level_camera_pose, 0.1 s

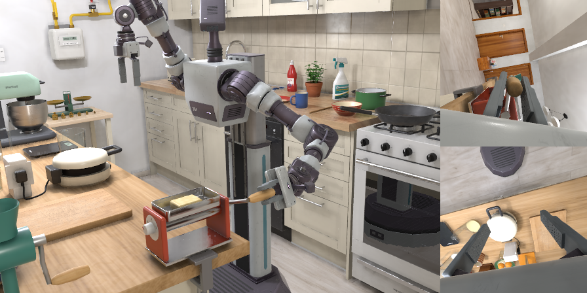R -334 211 1653, 0 100 0, 58 0 -81, 104. L 89 444 1082, -51 -16 -85, -25 -91 32, 26. Camera 582, -1 27 96, 100 4 0
R416553663500600500558500419104 L522611520449484415475409532026

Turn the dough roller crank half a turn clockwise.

R416553664500600500558500419104 L521606522447477419467417545017
